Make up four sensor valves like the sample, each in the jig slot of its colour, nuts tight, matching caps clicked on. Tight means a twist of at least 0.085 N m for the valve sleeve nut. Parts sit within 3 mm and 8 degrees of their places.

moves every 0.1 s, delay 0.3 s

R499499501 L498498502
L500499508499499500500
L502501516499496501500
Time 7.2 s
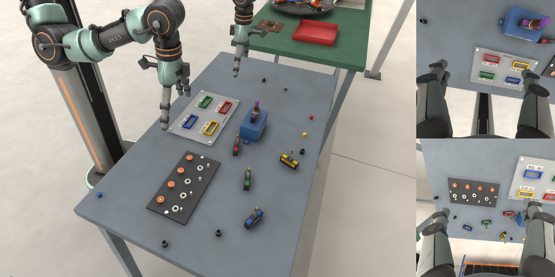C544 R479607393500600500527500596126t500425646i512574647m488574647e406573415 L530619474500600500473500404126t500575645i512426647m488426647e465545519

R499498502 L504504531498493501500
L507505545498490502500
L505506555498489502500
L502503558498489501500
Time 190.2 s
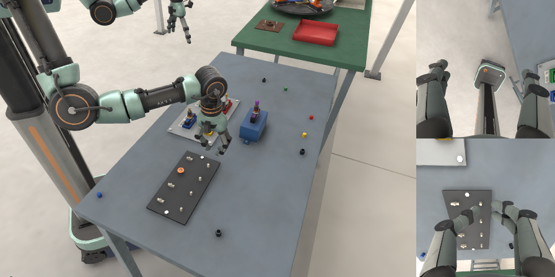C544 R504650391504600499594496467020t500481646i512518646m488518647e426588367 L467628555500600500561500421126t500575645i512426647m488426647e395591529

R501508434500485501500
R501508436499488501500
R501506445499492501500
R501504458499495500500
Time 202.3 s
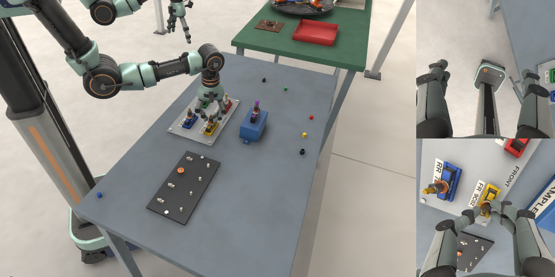C544 R503654438500600501596500527016t500483645i512516646m488516647e427595410 L467628555500600500561500421126t500575645i512426647m488426647e395591529

R500499499500445500500
R500499499500443500500
R500499500500444500500
R500499500500444500500
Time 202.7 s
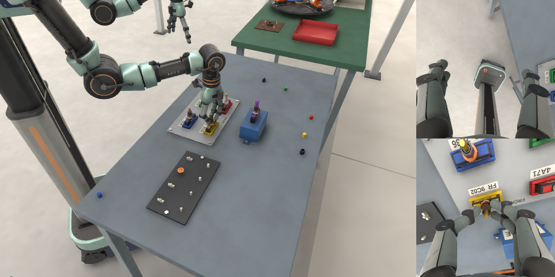C544 R503654437500600501553500585016t500483645i512516646m488516647e428594410 L467628555500600500561500421126t500575645i512426647m488426647e395591529

R500499500500443500500
R500499500500444500500
R500499500500444500500
R499499501500444499500
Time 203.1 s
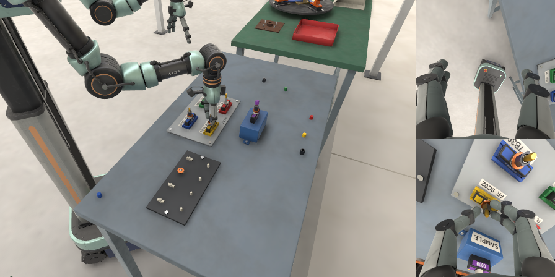C544 R503654437499600500472500596016t500483645i512516646m488516647e429594410 L467628555500600500561500421126t500575645i512426647m488426647e395591529

R499499501500444499500t500504500i500496500m500496500
R499499500500443500500t500505500i500495500m500495500
R500499500500447500500m500495500
R500499500500467500500t500505500i500495500m500495500
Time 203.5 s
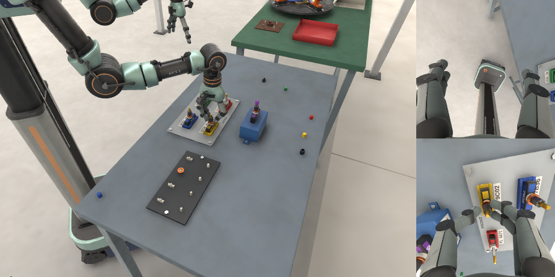C544 R504654438500600500410500543016t500483645i512516646m488516647e429594411 L467628555500600500561500421126t500575645i512426647m488426647e395591529

Rt500501499i500499499m500499499
Rt500505498i500495498m500497498
R499499500500500500500t500509496i500492497m500494497
Rt500510495m500493497
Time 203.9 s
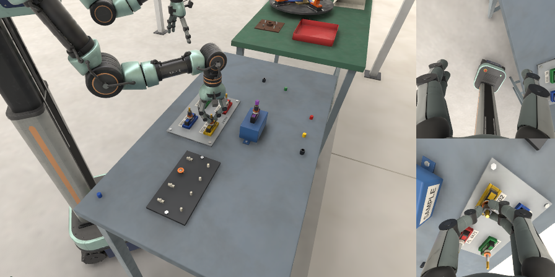C544 R504654438500600500401500483007t500487646i512512647m488511647e429594411 L467628555500600500561500421126t500575645i512426647m488426647e395591529

Rt500510496i500492497
R499499499i500491497m500493498
hold
R499499499500517499500
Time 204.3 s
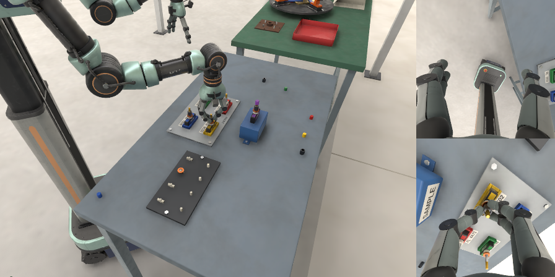C544 R504654438499600500402499483005t500489645i512512647m488511646e429594411 L467628555500600500561500421126t500575645i512426647m488426647e395591529

R499500499500540499500
R499500499500553500500
R499499498500555500500
R498499498500555500500
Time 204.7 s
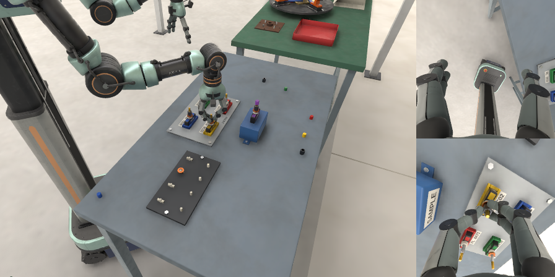C544 R504654438500600500401500512005t500488645i512511647m488510646e429594411 L467628555500600500561500421126t500575645i512426647m488426647e395591529

R498499498500556500500
R498499499500556500500
R498499499500555500500
R498499499501555500500
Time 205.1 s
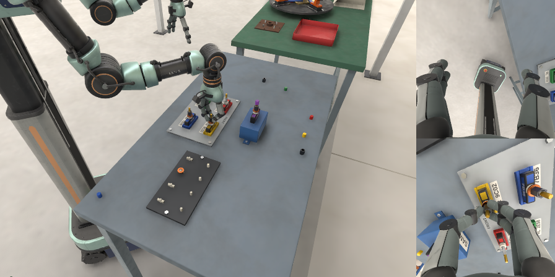C544 R504654437500600500443500582005t500488645i512511647m488510646e429594410 L467628555500600500561500421126t500575645i512426647m488426647e395591529

R498500500501557500500
R498499500500557500500
R498499501500556500500
R498499501500557500500
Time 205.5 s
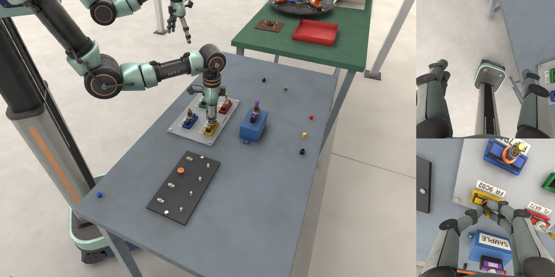C544 R503654437500600501512500599005t500488645i512511647m488510646e428594410 L467628555500600500561500421126t500575645i512426647m488426647e395591529

R498499501500557500500
R499499501500556500500
R499499501500556499500
R499499500500556499500
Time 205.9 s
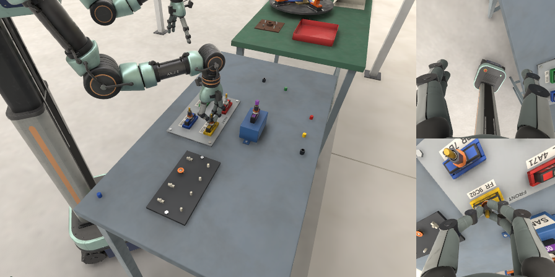C544 R503654438500600500588500547004t500489645i512510646m488510646e428595410 L467628555500600500561500421126t500575645i512426647m488426647e395591529

R499499500500556500500t500509496m500493497
R500499501500557500500
R500499501500557500500
R500499500501557500500
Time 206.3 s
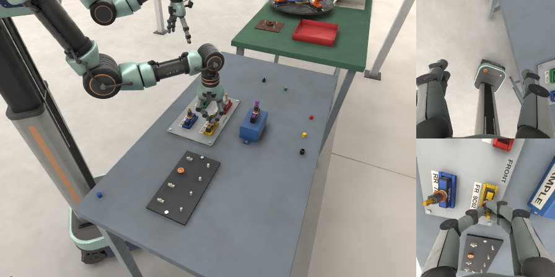C544 R503654438500600500594500466002t500490645i512509646m488510646e427595411 L467628555500600500561500421126t500575645i512426647m488426647e395591529

R500499500501556499500
R500499500500556499500
R500499500500556500500
R501499500500557500500
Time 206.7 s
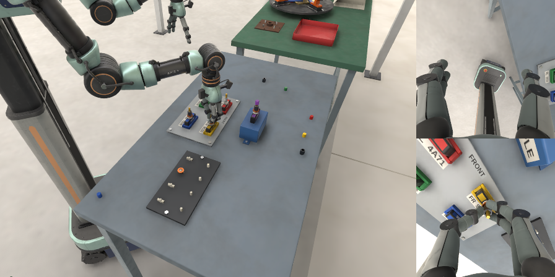C544 R503654438500600500545500411002t500490645i512509646m488510646e428594411 L467628555500600500561500421126t500575645i512426647m488426647e395591529

R501499499500555500500
R500499499500557500500
R499499499500556500500t500508497m500494498
R499499499500540500500t500504499i500497499m500497499
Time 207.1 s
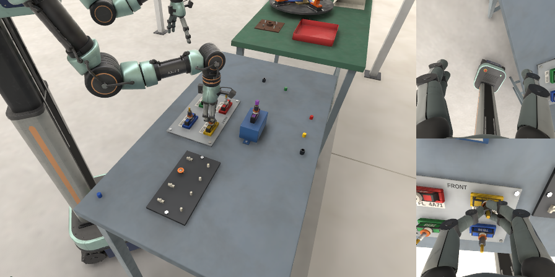C544 R504654439500600499454500411002t500490645i512509646m488510646e428594412 L467628555500600500561500421126t500575645i512426647m488426647e395591529

R499499499500515500500t500499500i500501500m500501500
R499499499500485500500t500498500i500502500m500502500
R499499500500460500500t500497500i500503500m500503500
R498499500500448500500t500497500i500504500m500504500
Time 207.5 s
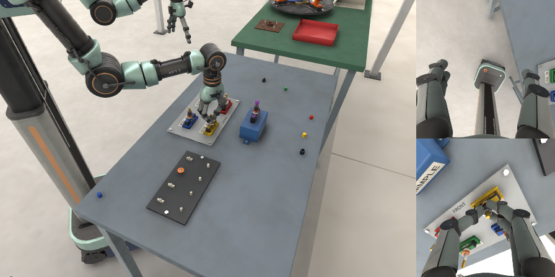C544 R504654438500600499414499449003t500489645i512509646m488510646e429594412 L467628555500600500561500421126t500575645i512426647m488426647e395591529

R498499500500444500500
R498499500500444500500t500498500m500502500
R498499500500443500500i500502500
R497499500500443500500m500501500
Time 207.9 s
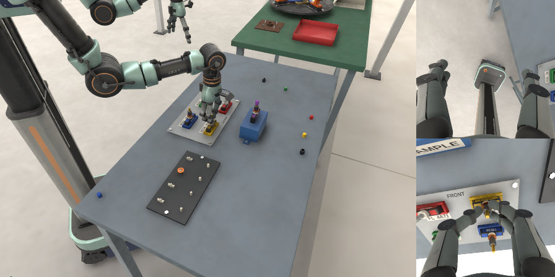C544 R503654438500600499457499410010t500486645i512513646m488514646e429594412 L467628555500600500561500421126t500575645i512426647m488426647e395591529

R498499499500443500500t500499500
R498499499500443500500i500501500m500501500
R499499499500443500500t500499500
R499499499500445500500
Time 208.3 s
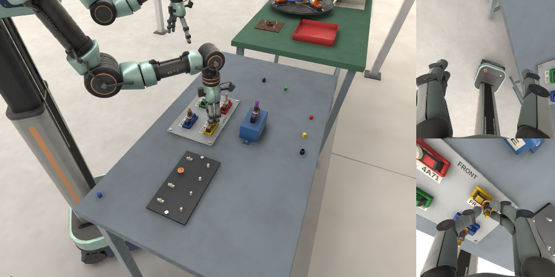C544 R503654438501600499539499408014t500484645i512515646m488515646e428594412 L467628555500600500561500421126t500575645i512426647m488426647e395591529

R499499498500445500500
R499499498500444500500
R499499498500444500500
R499499498500444500500
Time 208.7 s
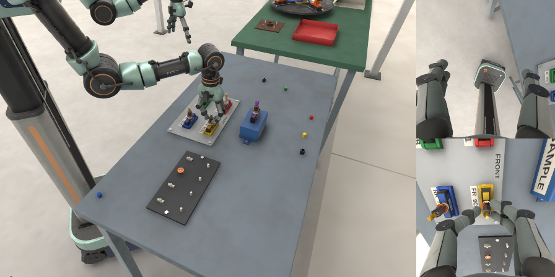C544 R503654438501600500598499479015t500483645i512516646m488516646e427595411 L467628555500600500561500421126t500575645i512426647m488426647e395591529

R500499498500443500500
R500499499500443500500
R500499499500445500500
R500499499500444500500
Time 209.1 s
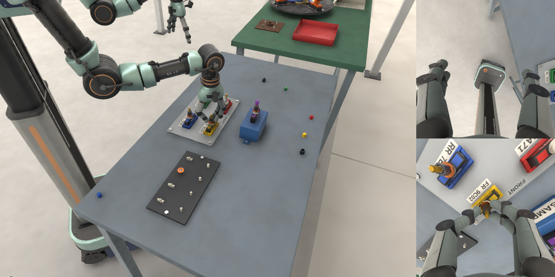C544 R503654437500600501580499560015t500483645i512516646m488516646e427595410 L467628555500600500561500421126t500575645i512426647m488426647e395591529

R500499500499443500500
R500499500499444500500
R500499500500444500500
R500499500500444500500
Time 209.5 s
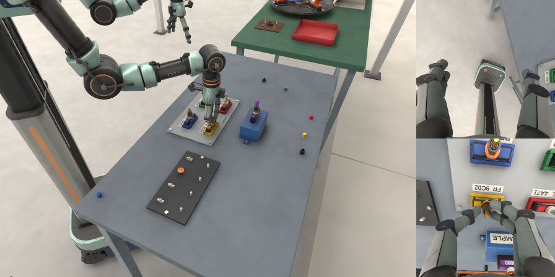C544 R503654437500600500509500600015t500483645i512516646m488516646e428594410 L467628555500600500561500421126t500575645i512426647m488426647e395591529

R500499500500444500500
R500499500500443500500
R500499500500444500500t500501500i500499500m500499500
R499499501500443500500t500505500i500495500m500496500
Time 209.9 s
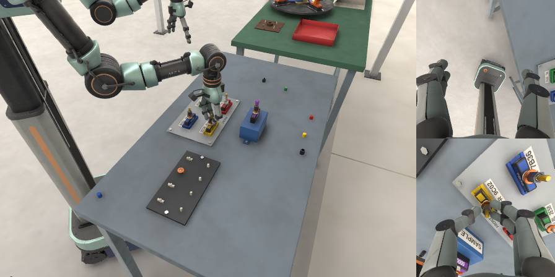C544 R504654438500600500440500580015t500483645i512516646m488516646e429594410 L467628555500600500561500421126t500575645i512426647m488426647e395591529

R499499501500444500500
R499499501500461500500t500505500i500495500m500495500
R499499500500483499500t500501500i500498500m500495500
Ri500499500m500499500
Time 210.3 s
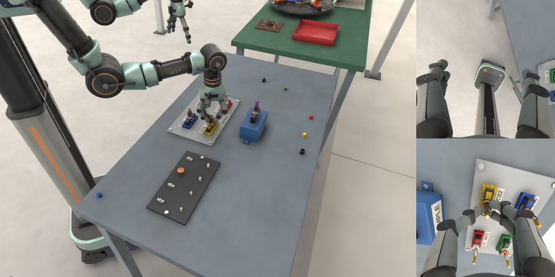C544 R504654438499600500400499508011t500486645i512513647m488514646e429594411 L467628555500600500561500421126t500575645i512426647m488426647e395591529

R499500499500500500500t500505498i500496499m500498499
Rt500509496i500494497m500496498
R499499500500501500500
R499499499500517500500t500508497i500494498m500495498
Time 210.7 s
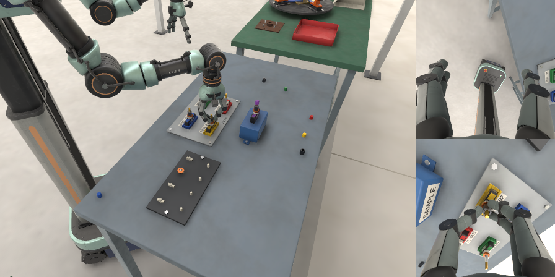C544 R504654438500600500402500482008t500487646i512512647m488511647e429594411 L467628555500600500561500421126t500575645i512426647m488426647e395591529

R499499499500540500500m500494498
R499499498500553500500i500496499
R499499498500556500500t500507497i500495498m500493497
R499500499500556500500t500508497m500492497
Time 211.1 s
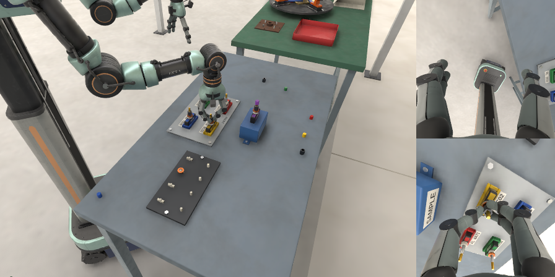C544 R504655438500600500400500501004t500489645i512510646m488511647e429594411 L467628555500600500561500421126t500575645i512426647m488426647e395591529

R498500499500556500500t500509496i500494497m500491496
R498499499500556500500t500510496i500494498m500492497
R498499499500556500500
R498499500500556499500
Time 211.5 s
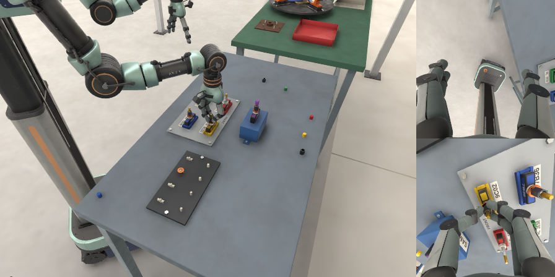C544 R504655437499600500434500575003t500489645i512509646m488510646e429594411 L467628555500600500561500421126t500575645i512426647m488426647e395591529

R498499500500556499500
R498499500500556500500
R499499500500556500500
R499499500500557500500
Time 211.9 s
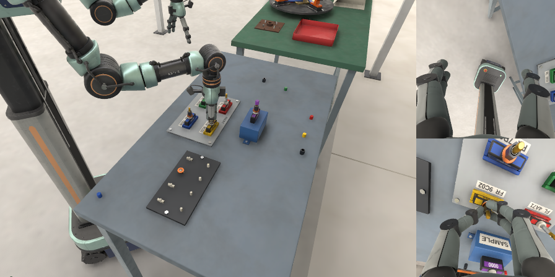C544 R503655437500600500513500599003t500490645i512509646m488510646e428594410 L467628555500600500561500421126t500575645i512426647m488426647e395591529

R499499501501557500500
R498499501501556500500
R499499500500557499500
R499499501500556500500
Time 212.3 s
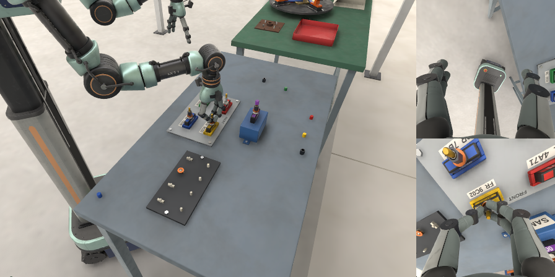C544 R503655438500600500583500556002t500490645i512509646m488510646e428594410 L467628555500600500561500421126t500575645i512426647m488426647e395591529

R499499501500556500500
R500499500500556500500
R500499500500557500500
R500499500500557500500
